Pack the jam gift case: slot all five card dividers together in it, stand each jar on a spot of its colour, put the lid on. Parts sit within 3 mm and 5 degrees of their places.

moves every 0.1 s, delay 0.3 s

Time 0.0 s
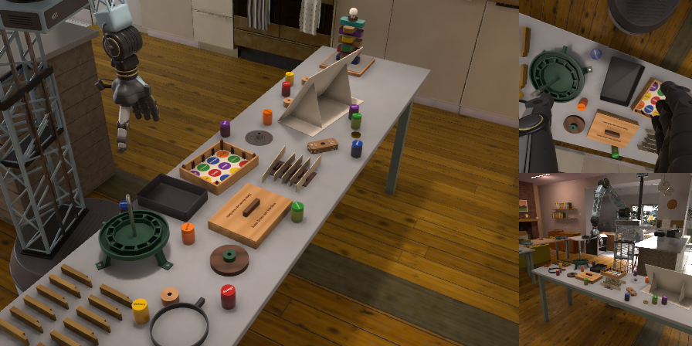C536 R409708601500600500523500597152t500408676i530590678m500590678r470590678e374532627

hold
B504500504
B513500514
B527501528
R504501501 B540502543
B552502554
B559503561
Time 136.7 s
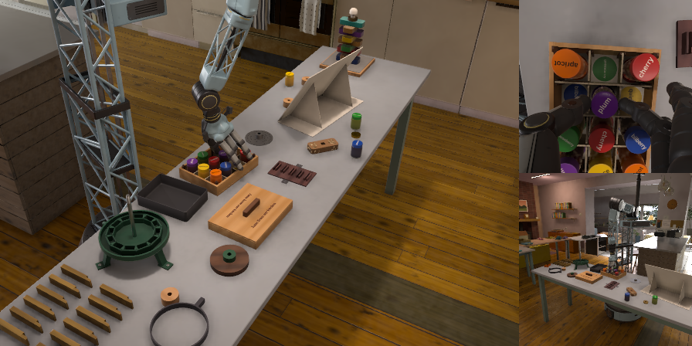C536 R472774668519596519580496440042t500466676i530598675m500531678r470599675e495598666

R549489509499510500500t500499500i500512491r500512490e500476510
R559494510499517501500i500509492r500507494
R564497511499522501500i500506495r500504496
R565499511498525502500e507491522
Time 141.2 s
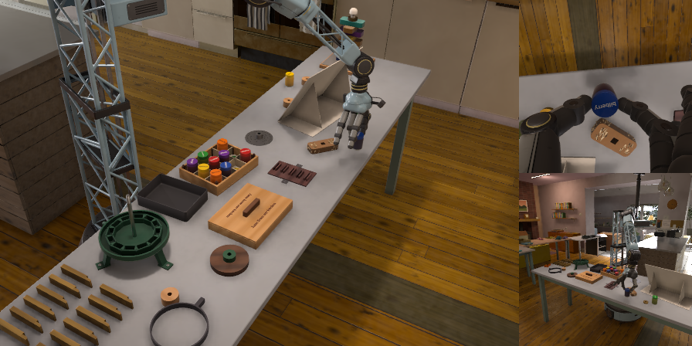C536 R600760690509599487438495422036t500468676i530611668m500527678r470611667e505615692

R440491495500510501500i500493504r500492504
R434497496500511501500
R431500495500512501500
R430501494500512501500r500497501e495464512
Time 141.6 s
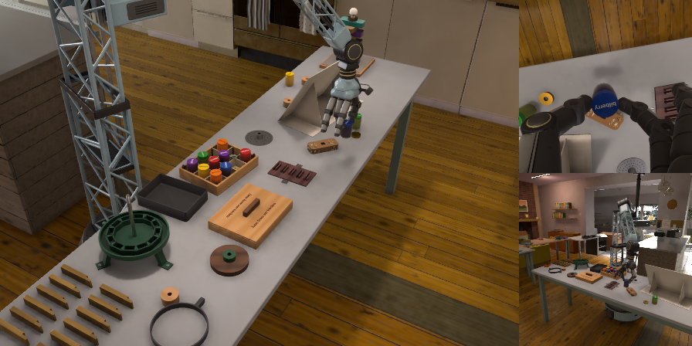C536 R582751688507599487429496429036t500469676i530601674m500527678r470602673e501593683

R430502494500512501500e497470518
R429502494500512502500e498473524
R429502494500512502500
R430501494500512501500
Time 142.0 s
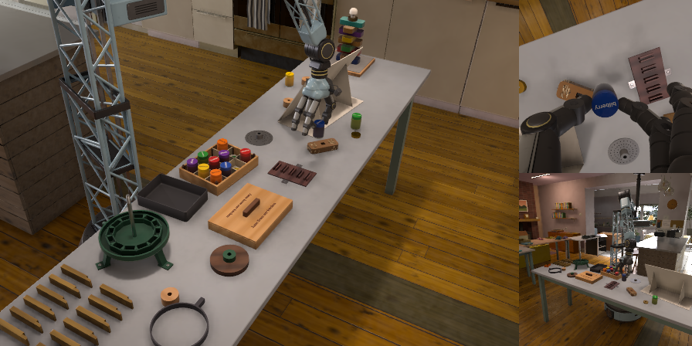C536 R558751686506599486420496440036t500469676i530598675m500528678r470597675e499581686

R430502494500512501500
R430502495499511501500
R430502494499511501500
R430502495499512501500e505509543
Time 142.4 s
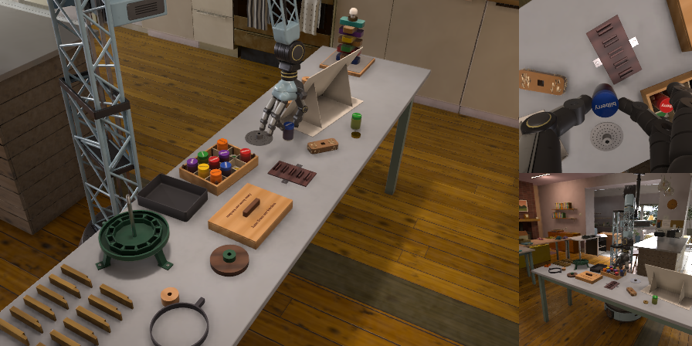C536 R529752683503599486411496454036t500469676i530598675m500528678r470595676e499571698

R429502494500512502500e505514533
R429503492500511501500e506520528
R432504494500510501500
R436508495499508501500
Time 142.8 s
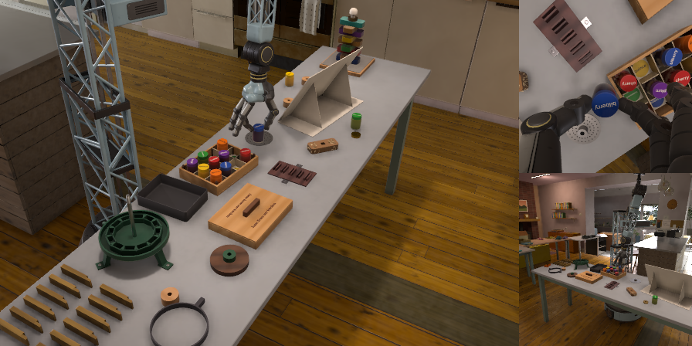C536 R497753681500599486404496472036t500469676i530598675m500528678r470595676e501573722

R445512495499506501500
R460516496
R476516498
R489510500500500501500
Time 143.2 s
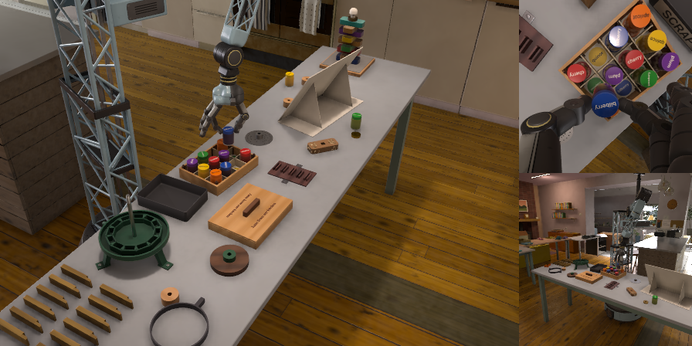C536 R473755678498599486401496484036t500469676i530598675m500528678r470595676e503582729

R497504500
hold
hold
R499507503
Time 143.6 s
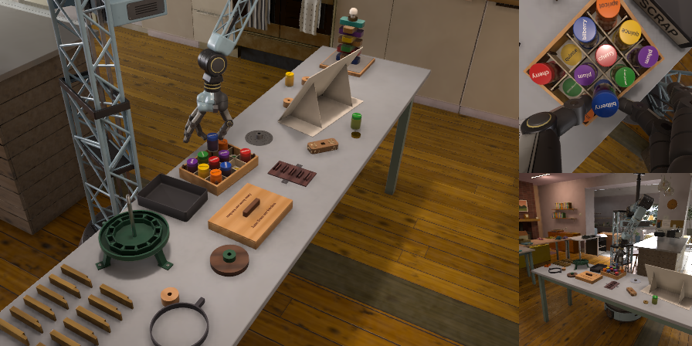C536 R461761677497599486401495486036t500469676i530598675m500528678r470595676e505595733

R499516505500500499500e502518504
R499525504
R500529501
R500525500
